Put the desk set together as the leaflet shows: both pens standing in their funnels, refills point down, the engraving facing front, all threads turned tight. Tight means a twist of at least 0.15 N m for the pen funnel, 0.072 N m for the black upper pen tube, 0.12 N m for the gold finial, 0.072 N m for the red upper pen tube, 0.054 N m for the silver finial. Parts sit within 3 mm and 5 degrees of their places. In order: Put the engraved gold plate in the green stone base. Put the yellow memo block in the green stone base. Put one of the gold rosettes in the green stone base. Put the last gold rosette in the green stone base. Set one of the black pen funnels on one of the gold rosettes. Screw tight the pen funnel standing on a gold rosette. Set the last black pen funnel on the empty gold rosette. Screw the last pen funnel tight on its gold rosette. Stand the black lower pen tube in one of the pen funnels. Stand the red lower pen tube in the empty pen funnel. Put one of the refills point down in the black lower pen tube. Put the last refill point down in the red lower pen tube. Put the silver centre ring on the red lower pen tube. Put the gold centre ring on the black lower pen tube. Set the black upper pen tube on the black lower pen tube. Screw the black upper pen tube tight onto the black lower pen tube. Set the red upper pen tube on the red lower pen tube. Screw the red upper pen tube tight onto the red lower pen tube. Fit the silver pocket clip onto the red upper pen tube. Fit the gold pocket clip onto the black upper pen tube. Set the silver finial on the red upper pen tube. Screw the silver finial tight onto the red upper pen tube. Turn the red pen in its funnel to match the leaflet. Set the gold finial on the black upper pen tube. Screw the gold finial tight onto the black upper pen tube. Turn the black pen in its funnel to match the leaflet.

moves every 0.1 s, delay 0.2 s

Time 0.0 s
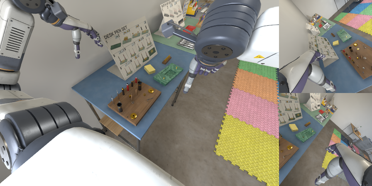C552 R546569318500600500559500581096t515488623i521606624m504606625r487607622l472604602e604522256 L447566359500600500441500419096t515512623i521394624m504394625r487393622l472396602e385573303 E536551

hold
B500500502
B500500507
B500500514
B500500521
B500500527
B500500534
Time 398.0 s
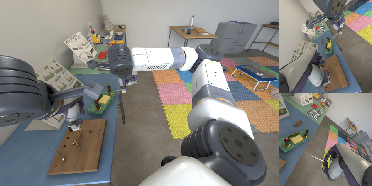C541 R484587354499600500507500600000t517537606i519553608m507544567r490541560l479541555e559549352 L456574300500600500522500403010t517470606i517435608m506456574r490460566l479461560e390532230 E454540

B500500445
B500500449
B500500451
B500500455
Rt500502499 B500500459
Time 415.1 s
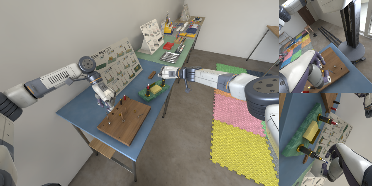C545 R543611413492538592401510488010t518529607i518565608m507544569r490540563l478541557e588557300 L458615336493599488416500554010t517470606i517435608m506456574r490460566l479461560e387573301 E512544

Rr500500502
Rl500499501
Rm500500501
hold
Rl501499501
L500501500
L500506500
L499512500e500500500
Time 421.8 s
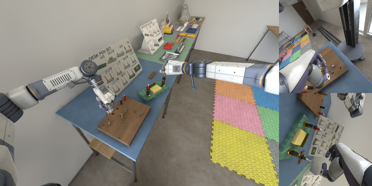C545 R543597399494544589400503492010t518529606i518565608m506544574r490540566l479539560e603542291 L458619336492599488416500555000t517464606i519447608m507456568r490459560l479460555e387574301 E512544

R490510478485513515500
R489508475485515518500
R488506473485516520500
R487502471485517521500e513505490
R487499470485518522500e512502490
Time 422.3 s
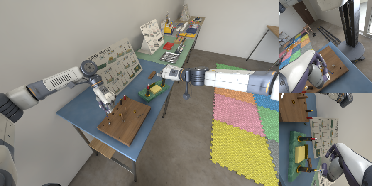C545 R538603386499567574406474522010t518529606i518565608m506544574r490540566l479539560e610546287 L458620336492599488416500555000t517464606i519447608m507456568r490459560l479460555e387574301 E512544

R486493468486518525500e513504489
R487490467486518527500e514507488
R488486467488518527500e513506488
R489482468489518528500e513506488
R491479469491517528500e512506488
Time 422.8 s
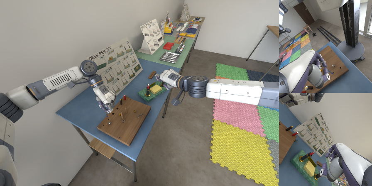C545 R530600368486582556438449559010t518529606i518565608m506544574r490540566l479539560e617548281 L458619336492599488416500555000t517464606i519447608m507456568r490459560l479460555e387574301 E512544

R493477469492515528500e512506487
R495476470494514528500e511505487 Le499497500
R498475473495513527500e509503489 Lt501499500i501503498
R499476474496511525500e510503489
R500478476497510523500e509506490
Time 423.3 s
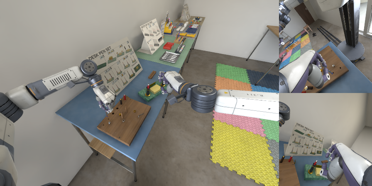C545 R526588351460575552489440579010t518529606i518565608m506544574r490540566l479539560e623551274 L458619336492599488416500555000t517464606i519447608m507456568r490459560l479460555e387573301 E512544

R501480479498508520500e506503492
R502483482498507518500e505502493
R503484486499505515500e505502493
R502489489500503511500e503503495
R501493493500502506500
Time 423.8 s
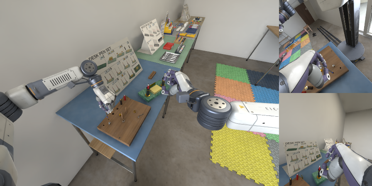C545 R526576340442559557525446581010t518529606i518565608m506544574r490540566l479539560e627553269 L458619336492599488416500555000t518465606i520448608m507456568r490459560l479460555e387573301 E512544

hold
R500500500500500501500
hold
Lt500497499
Li500503498l500500499
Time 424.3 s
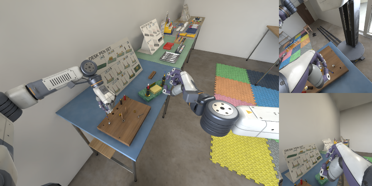C545 R526574337439554558531449580010t518529606i518565608m506544574r490540566l479539560e628553268 L458619336492599488416500555000t518465606i520448608m507456568r490459560l479460555e387573301 E512544

L501494501m500500499
L503485502500499500500r500499499
L506483503498496503500
L507489503495491506500
L510493505493488508500
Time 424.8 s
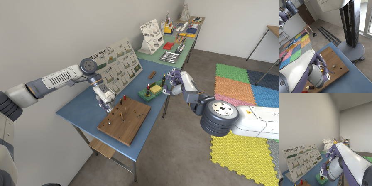C545 R526574338439554558531449580010t518529606i518565608m506544574r490540566l479539560e628553268 L459615337492599488416499554000t518465606i519448608m507456567r490459560l478460554e388572302 E512544

L512493506492487508500
L513492507491486508500
L513492507491485509500
L513492507491486508500
L513493507490486507500
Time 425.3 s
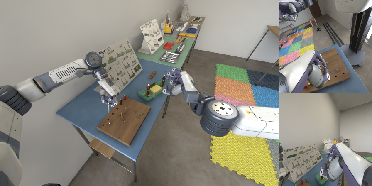C545 R526574338439554558531449580010t518529606i518565608m506544574r490540566l479539560e627553268 L464611339482594470406493533000t518465606i519448608m507456567r490458559l478460554e395571309 E512544

L512493507490486507500
L512493507490486507500
L512493507490486506500
L512493507489486506500
L512492507489486505500
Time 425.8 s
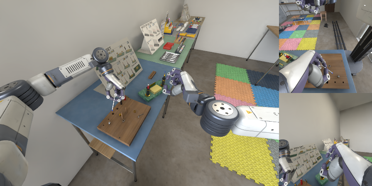C545 R526574338439554558531449580010t518529606i518565608m506544574r490540566l479539560e627553268 L470607342481585451402484512000t518465606i519448608m507456567r490458559l478460554e401570313 E512544

L512493507489486505500
L511493506489486505500e508497505
L511493506489486504500e506495504
L511493506488486503500
L511493507488486503500
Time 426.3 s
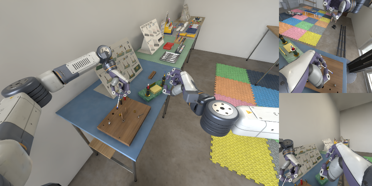C545 R526574338439554558531449580010t518529606i518565608m506544574r490540566l479539560e627553268 L477602345490569428404474488000t518465606i519448608m507456567r490458559l478460554e407569317 E512544

L511494506488486503500
L511493506488486502500
L510493506488486502500
L510493506488485501500
L511494505488485501500
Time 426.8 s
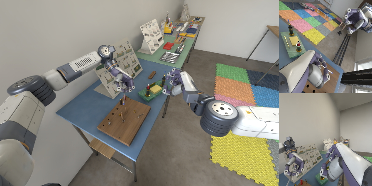C545 R526574338439554558531449580010t518529606i518565608m506544574r490540566l479539560e627554268 L484597348508551414411464471000t518465606i519448608m507456567r490458559l478460554e410570318 E512544

L510494505487486500500
L510494505488486499500
L510493505488486499500
R498502501501502501500 L510493505487486499500
R494505503503504504500 L511494505487485499500
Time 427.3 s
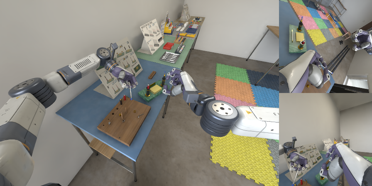C545 R526574338439554558531449580010t518529606i518565608m506544574r490540566l479539560e627554268 L490594350529532410420456458000t518465606i519448608m507456567r490458559l478460554e409572317 E512544

R488509505505507507500 L511494505488485498500e491502495
R485512507507509509500 L510493505488486497500e490501494
R482514508509510509500 L509494504488486497500
R481516508510511509500e466537528 L510494503489486496500
R482515507510511509500e465533525 L509494503490487496500
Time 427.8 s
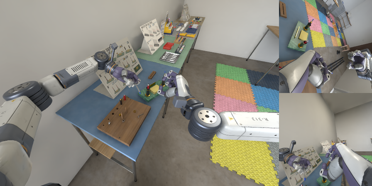C545 R521577340441542569545446571010t518529606i518565608m506544574r490540566l479539560e618566279 L497588354556508417432447449000t518465606i519448608m507456567r490458559l478460554e404574314 E512544

R484512506509509507500 L508495503491489497500e494511493
R488510504507507505500 L506497502493491498500e496512494
R492507503506505504500 L505497501495494498500
R495504502504503502500 L503498501497496498500
hold
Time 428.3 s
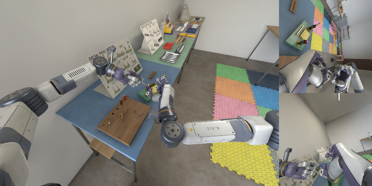C545 R513583344449522583562443554010t518529606i518565608m506544574r490540566l479539560e603580288 L502585355571492430440442445000t518465606i519448608m507456567r490458559l478460554e401578311 E512544

hold
hold
hold
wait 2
R498499503498500499500
R496499506497500498500
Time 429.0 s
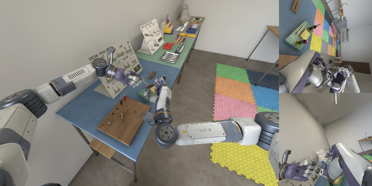C545 R512584344450520584564443551010t518529606i518565608m506544574r490540566l479539560e601581289 L503585356573490432440442445000t518465606i519448608m507456567r490458559l478460554e400579310 E512544

R495501508498499498500
R495502508
R495502508
R496502507 Lt501496498i500503499
R498501505
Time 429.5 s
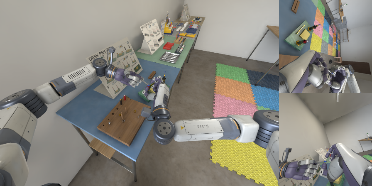C545 R510584348450523583562443553010t518529606i518565608m506544574r490540566l479539560e600580290 L503585356573490432440442445000t518465606i519448608m507456567r490458559l478460554e400579310 E512544

hold
R500500500
Rt500505500i500495500
hold
Ri500495500
Ri501494500
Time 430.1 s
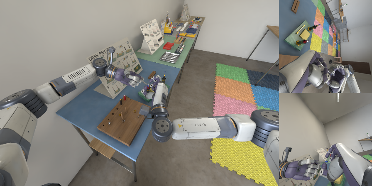C545 R509585350450523583562443553007t518531606i518563608m506544574r490540566l479539560e599580290 L503585356573490432440442445000t518464606i519448608m507456567r490458559l478460554e400579310 E512544

Ri501494500
Rt500501500i501494500
Rt500502500i501494499
Rt500503500i500495499
Rt500503500
